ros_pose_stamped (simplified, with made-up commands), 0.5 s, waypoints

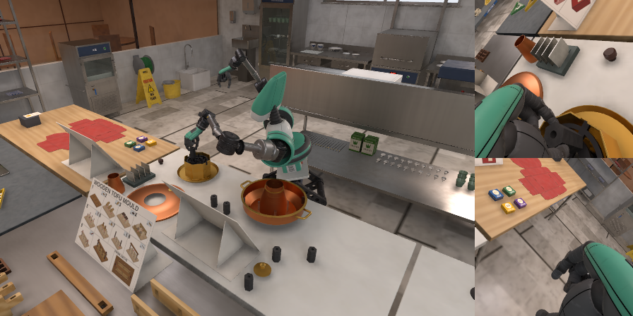R 450 -260 417, 1 0 -100, 97 -25 1, 28, tips 15 17 124, 15 77 125, 7 43 74, -10 40 66, -21 39 60. L 575 129 151, 0 1 -100, -86 -51 0, 14, tips 15 -26 124, 15 -66 125, 7 -45 63, -10 -43 56, -22 -42 51. Base. Camera 72 1695 981, 13 -87 -48, -99 -15 0
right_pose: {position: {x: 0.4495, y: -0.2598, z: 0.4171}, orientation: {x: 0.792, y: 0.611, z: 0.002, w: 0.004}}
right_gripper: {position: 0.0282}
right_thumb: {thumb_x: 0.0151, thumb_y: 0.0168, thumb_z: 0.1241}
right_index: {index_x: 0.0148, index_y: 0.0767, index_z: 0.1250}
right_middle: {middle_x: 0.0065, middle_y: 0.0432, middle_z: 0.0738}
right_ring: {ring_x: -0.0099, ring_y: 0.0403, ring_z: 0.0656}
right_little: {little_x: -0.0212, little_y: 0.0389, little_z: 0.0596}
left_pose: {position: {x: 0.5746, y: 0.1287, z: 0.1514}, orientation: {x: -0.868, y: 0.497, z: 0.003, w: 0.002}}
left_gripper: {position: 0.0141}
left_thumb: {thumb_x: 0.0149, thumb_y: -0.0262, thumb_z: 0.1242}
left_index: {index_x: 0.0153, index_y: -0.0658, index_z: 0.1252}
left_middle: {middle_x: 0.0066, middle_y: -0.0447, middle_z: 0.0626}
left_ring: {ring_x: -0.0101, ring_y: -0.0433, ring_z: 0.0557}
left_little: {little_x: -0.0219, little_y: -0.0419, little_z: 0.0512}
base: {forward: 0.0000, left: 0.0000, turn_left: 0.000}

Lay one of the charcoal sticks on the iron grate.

right_pose: {position: {x: 0.4493, y: -0.2598, z: 0.4174}, orientation: {x: 0.792, y: 0.611, z: 0.002, w: 0.004}}
right_gripper: {position: 0.0288}
right_thumb: {thumb_x: 0.0152, thumb_y: 0.0170, thumb_z: 0.1240}
right_index: {index_x: 0.0148, index_y: 0.0762, index_z: 0.1250}
right_middle: {middle_x: 0.0065, middle_y: 0.0432, middle_z: 0.0739}
right_ring: {ring_x: -0.0099, ring_y: 0.0404, ring_z: 0.0654}
right_little: {little_x: -0.0209, little_y: 0.0390, little_z: 0.0587}
left_pose: {position: {x: 0.5751, y: 0.1285, z: 0.1412}, orientation: {x: -0.868, y: 0.497, z: 0.003, w: 0.002}}
left_gripper: {position: 0.0000}
left_thumb: {thumb_x: 0.0168, thumb_y: -0.0402, thumb_z: 0.1205}
left_index: {index_x: 0.0174, index_y: -0.0526, index_z: 0.1212}
left_middle: {middle_x: 0.0066, middle_y: -0.0448, middle_z: 0.0625}
left_ring: {ring_x: -0.0102, ring_y: -0.0435, ring_z: 0.0555}
left_little: {little_x: -0.0213, little_y: -0.0412, little_z: 0.0514}
base: {forward: -0.0001, left: 0.0000, turn_left: 0.000}
